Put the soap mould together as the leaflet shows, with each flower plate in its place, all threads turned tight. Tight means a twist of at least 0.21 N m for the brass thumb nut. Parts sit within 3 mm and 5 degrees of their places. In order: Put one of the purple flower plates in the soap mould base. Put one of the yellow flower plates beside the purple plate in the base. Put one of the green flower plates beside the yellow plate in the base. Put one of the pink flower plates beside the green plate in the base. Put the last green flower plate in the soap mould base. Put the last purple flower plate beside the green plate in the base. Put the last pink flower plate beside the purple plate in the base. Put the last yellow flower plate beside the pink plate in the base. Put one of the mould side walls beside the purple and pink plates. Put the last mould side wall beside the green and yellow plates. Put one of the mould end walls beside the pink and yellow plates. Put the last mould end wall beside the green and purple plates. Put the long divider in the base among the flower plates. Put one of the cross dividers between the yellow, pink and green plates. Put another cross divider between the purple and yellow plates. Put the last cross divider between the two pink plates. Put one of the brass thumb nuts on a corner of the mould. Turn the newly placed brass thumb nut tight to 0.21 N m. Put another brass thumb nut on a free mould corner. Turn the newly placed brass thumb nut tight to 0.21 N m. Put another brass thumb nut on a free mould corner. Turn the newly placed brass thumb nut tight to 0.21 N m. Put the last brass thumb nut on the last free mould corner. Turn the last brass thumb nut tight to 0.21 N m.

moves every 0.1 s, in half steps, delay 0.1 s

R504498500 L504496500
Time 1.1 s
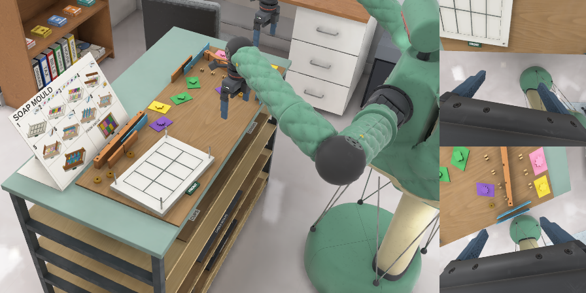C543 R556763684500600500559500580110e645724771 L524760570500600500559500580110e583705458

L504496500 B500502501
B500506502
B500511504
B500517507
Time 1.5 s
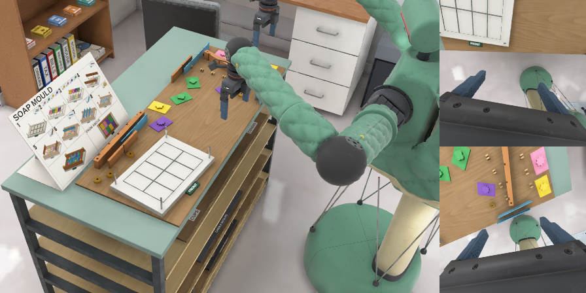C543 R555763683500600500559500581110e644724770 L524760569500600500559500581110e583705457

B500523510
L502498498 B501529512
B501534513
B500538515
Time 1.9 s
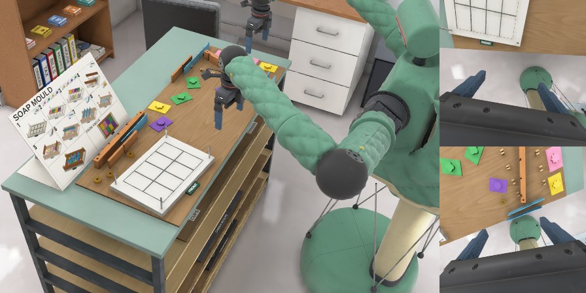C543 R546763670500600500557500582110e634724762 L519760555500600500557500582110e581705446

B500543517
B500546519
B500551521
B500553522
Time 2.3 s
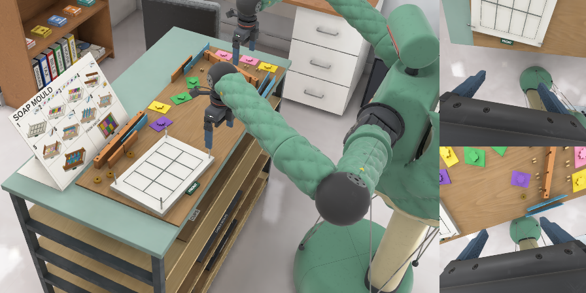C543 R532763648500600500553500585110e617724745 L511760532500600500553500585110e579705428

B500554522
R504496504 B500557523
B500558523
B501556523
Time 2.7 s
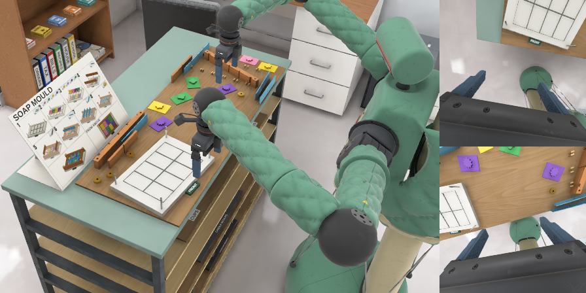C543 R516763619500600500547500588110e595724721 L502760502500600500547500588110e577705402

B500556523
B500557523
B500555522
B500552521
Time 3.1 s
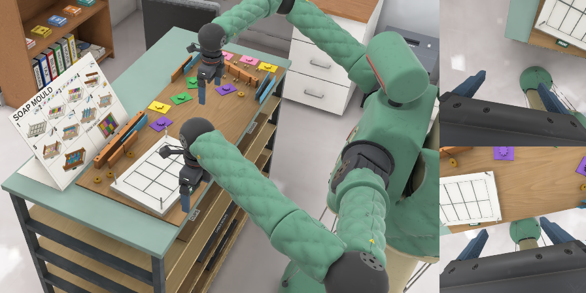C543 R502763589500600500541500591110e574724696 L496760471500600500541500591110e576705376

B500549520
B500547519
B501542517
B500537515
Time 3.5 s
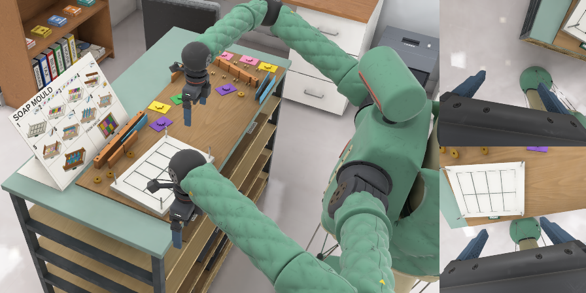C543 R491763562500600500536500593110e556724673 L492760444500600500536500593110e578705353

B500532513
B500528511
B501521509
B500516507
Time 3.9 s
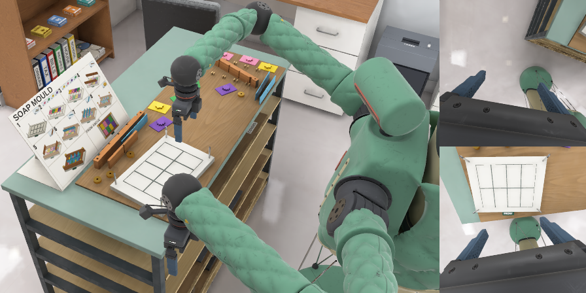C543 R485763544500600500533500595110e546724656 L490760426500600500533500595110e579705338

B500510504
hold
hold
hold
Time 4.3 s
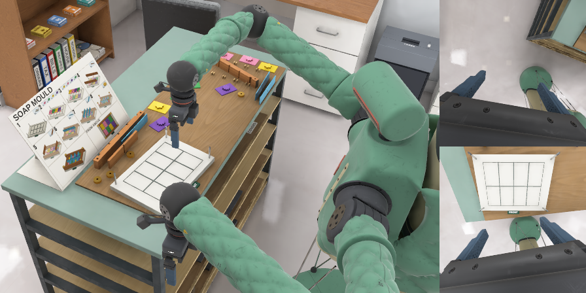C543 R484763539500600500532500595110e542724651 L489760421500600500532500595110e580705333

hold
hold
hold
hold
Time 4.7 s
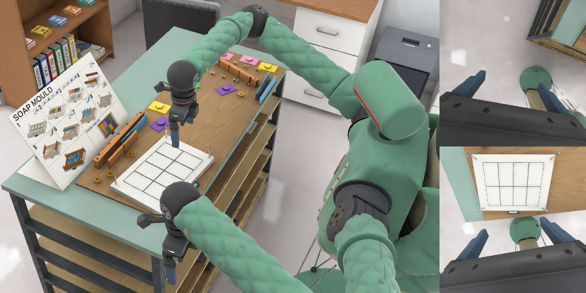C543 R484763540500600500532500595110e542724650 L489760422500600500532500595110e580705333

hold
hold
hold
hold
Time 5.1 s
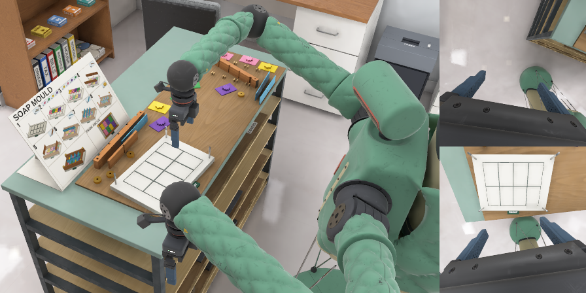C543 R484763540500600500532500595110e542724651 L489760422500600500532500595110e580705333

R504496500
R506494500
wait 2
R502498502
hold
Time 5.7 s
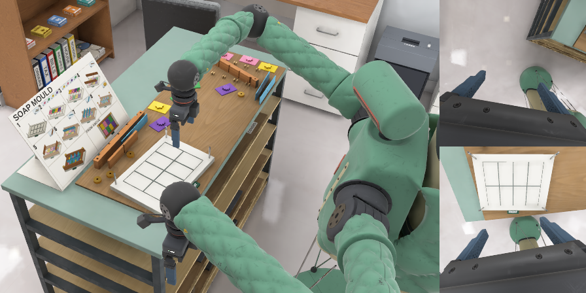C543 R484763540500600500532500595110e542724651 L489760422500600500532500595110e580705333

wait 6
R500496510500502500460
R495496526500504500460
R483498559500508500460
R474498593500512500461
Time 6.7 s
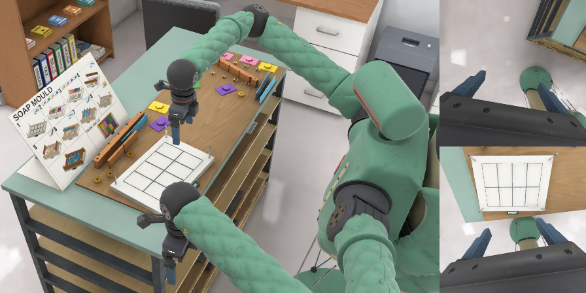C543 R483763542501600500533500594085e543724652 L489760422500600500532500595110e580705333

R464498618500516500500
R460500630500518502500e546518554
R460510630500518502500e546518550
R458524634500518500500e542524546
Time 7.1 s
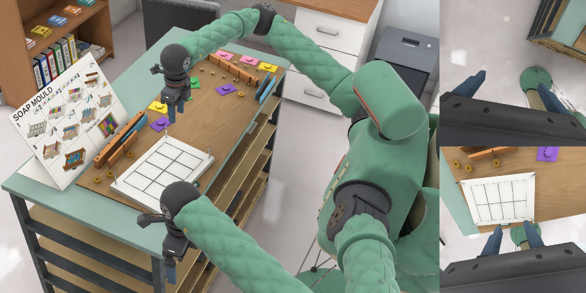C543 R476763563500600500542500591046e552728663 L489760422500600500532500595110e580705333

R460552630500518500500
R458578634502518500500
R458596632500518502500
R458602630500518502500
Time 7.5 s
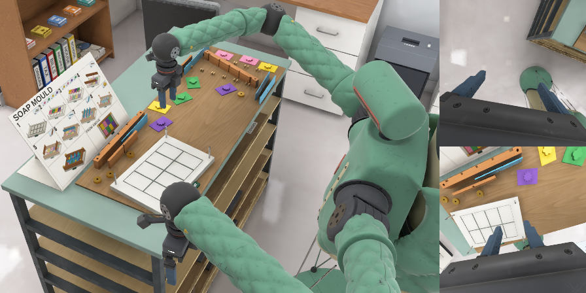C543 R467773590501600500554500584046e561735673 L490760422500600500532500595110e580705333

R467602613500516502500
R474598589502512500500e511544515
R483594557502508500500
R493580524
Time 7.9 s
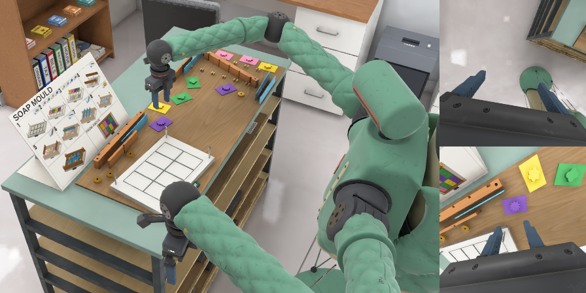C543 R459795614501600499563500578046e567746680 L489760422500600500532500595110e580706333

R500558508
R502530502
R502508500
hold
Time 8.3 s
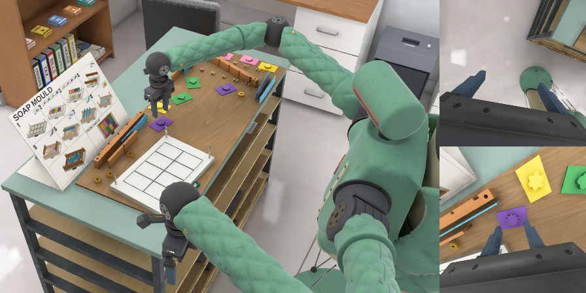C543 R458808618500600500564500577046e568752681 L489760422500600500532500595110e580706333

hold
hold
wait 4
R504502502
R504508502
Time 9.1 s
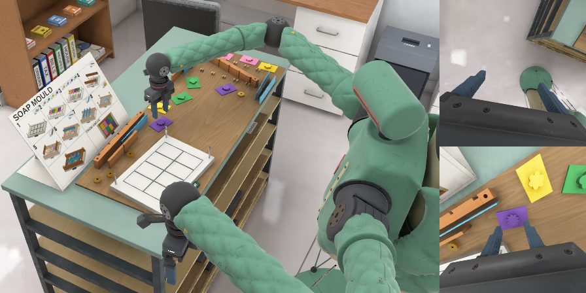C543 R458808617500600500564500577046e568752681 L489760422500600500532500595110e580706333

R504522502
R502534500
R502542500
R502538502
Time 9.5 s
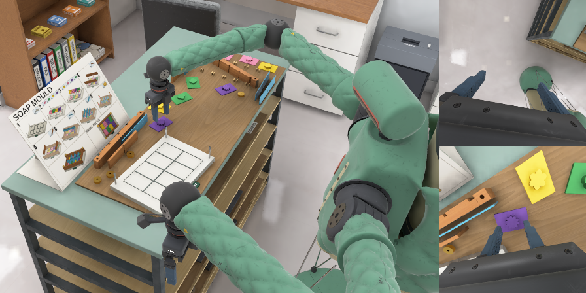C543 R458813617500600500564500577046e568754681 L489760422500600500532500595110e580706333

R502528502
R502514500
R502502500
hold
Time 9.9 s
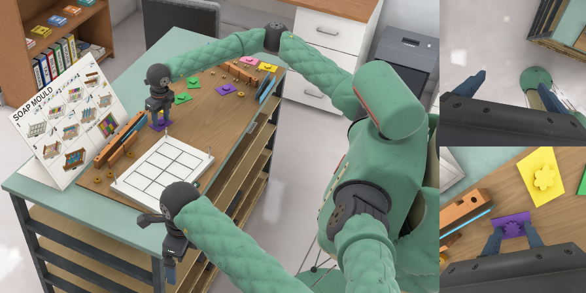C543 R458819617500600500564500577046e568757681 L489760422500600500532500595110e580706333

hold
R502498500500500502460
R502498500500500500460
R504496502500500500460
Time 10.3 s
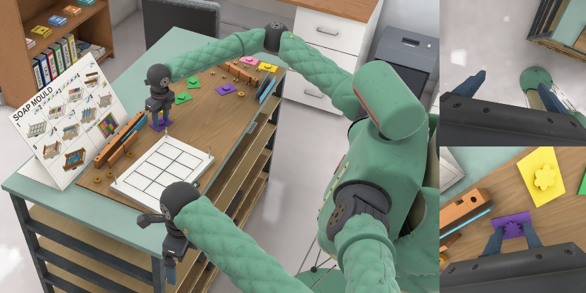C543 R458820617500600500564500577033e568757681 L489760422500600500532500595110e580706333

R502496502500500500490
R502498502500500500490
R502498500500500500490
hold
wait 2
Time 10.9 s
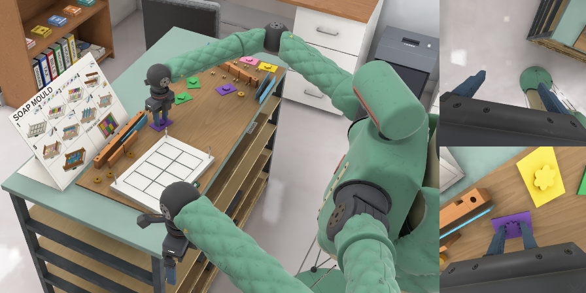C543 R458819617500600500564500577031e568757681 L489760422500600500532500595110e580706333

hold
R502488500
R502476500
R504450500
R506426494500506500500e494464494
R517410475500522500500
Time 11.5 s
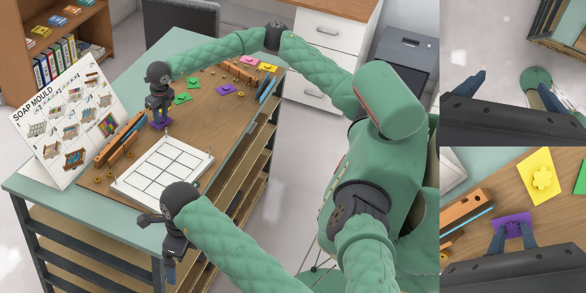C543 R458815617500600500564500577031e568756681 L489760422500600500532500595110e580706333

R530408449500540500500
R548434420500560500500
R557462401498576500500
R563484389498584500500
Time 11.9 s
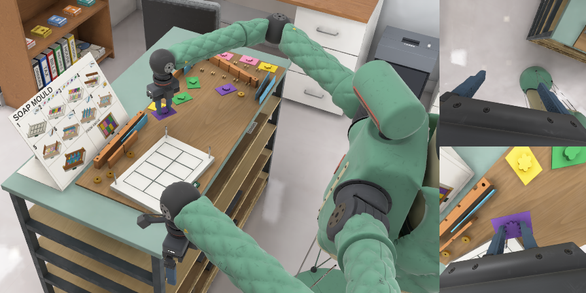C543 R464798608500600500582500557031e568747680 L490760422500600500532500595110e580705333

R563494391498586500500e473484479
R563498393500586500500e467478472
R561498393498586500500e463480468
R559506397498580500500
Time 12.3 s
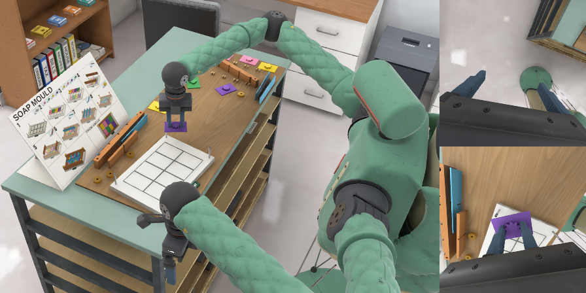C543 R476797585500600500600500501031e563742676 L489760422500600500532500595110e580705333

R552522408498572500500
R541546432500556500500
R524566461500532500500
R509562488498512500500
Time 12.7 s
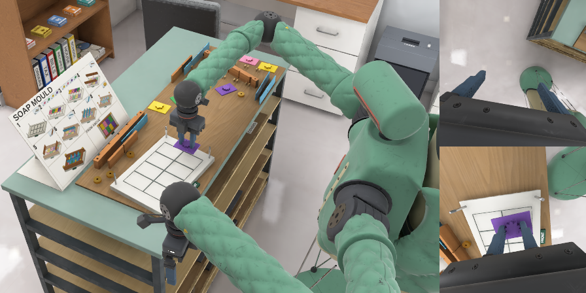C543 R486802566500600500588500452031e557741671 L489760422500600500532500595110e580705333

R504542498
R504520500
hold
R502498500
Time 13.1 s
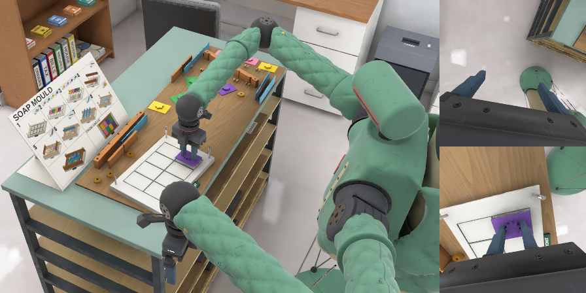C543 R487812564500600500585500448031e555747671 L489760422500600500532500595110e580705333

hold
hold
hold
hold
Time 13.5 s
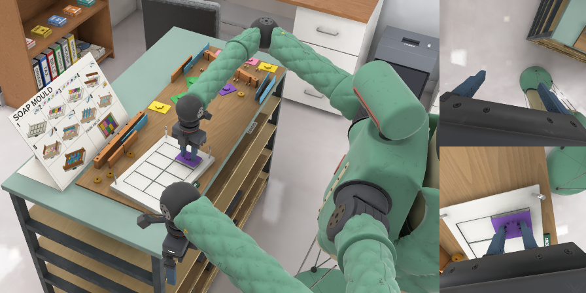C543 R487812564500600500585500448031e555747670 L489760422500600500532500595110e580705333

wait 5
R504500502
R504504502
R504506502
R504504500
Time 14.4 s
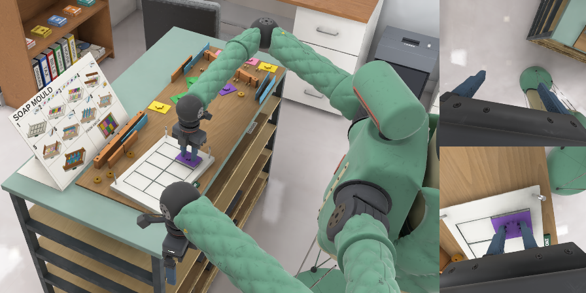C543 R488812564500600500585500448031e555747671 L489760422500600500532500595110e580705333

R502502500
R502502500
R502504502
R504504502
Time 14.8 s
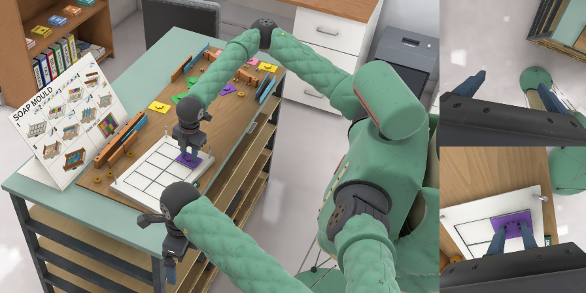C543 R488814564500600500585500448031e555748671 L489760422500600500532500595110e580705333

hold
R502498500
hold
hold
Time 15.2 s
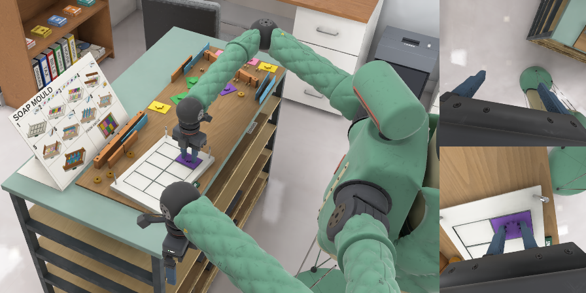C543 R488814564500600500585500448031e555748671 L489760422500600500532500595110e580705333

hold
R502498500500500500510
hold
hold
hold
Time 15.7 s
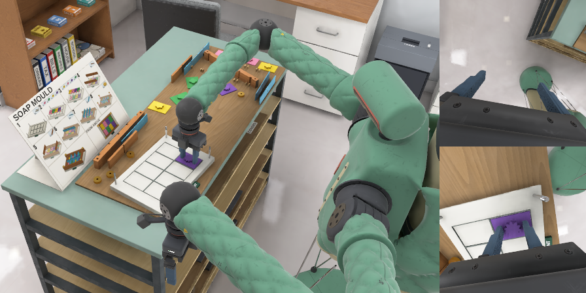C543 R488815564500600500585500448041e555748670 L489760422500600500532500595110e580705333

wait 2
R502490502e496492496
R502478502
R502454502
R502436506500500502503
R493434524
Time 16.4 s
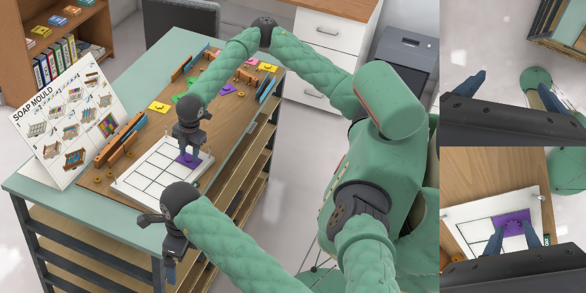C543 R488810564500600500585500448041e555745670 L489760422500600500532500595110e580705333

R484448547500498500500
R468468581500496498500
R457486606500494500500e537506530
R450496624500492500500e541508532
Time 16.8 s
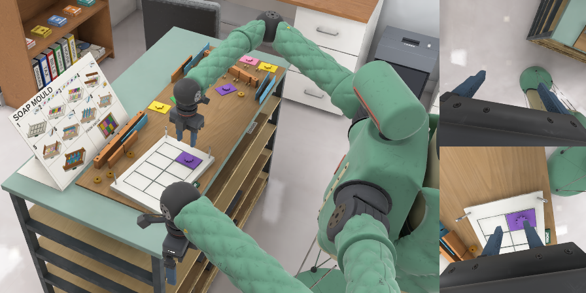C543 R484800573500600500586500449044e560742674 L490760422500600500532500595110e580705333

R450496626500492500500
R452498624500494500500
R450498622502494502500
R448498626502494502500
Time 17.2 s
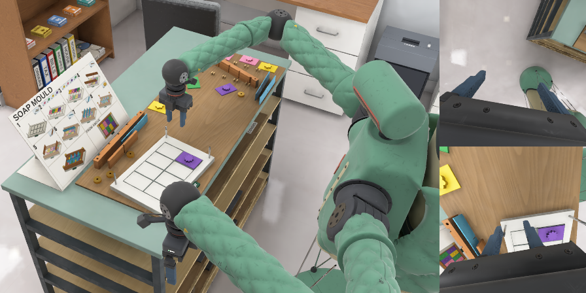C543 R473800599500600499589499453044e569744681 L489760422500600500532500595110e580705333

R450498624500494500500e512508509
R450498626500492500500
R452496620502492502500
R459500606502494502500
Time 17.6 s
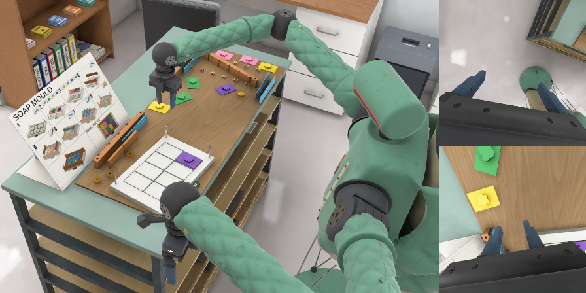C543 R462800624500600499591499458044e574745684 L489760422500600500532500595110e580705333

R468506585
R482522549500498500500
R491536522
R498538504
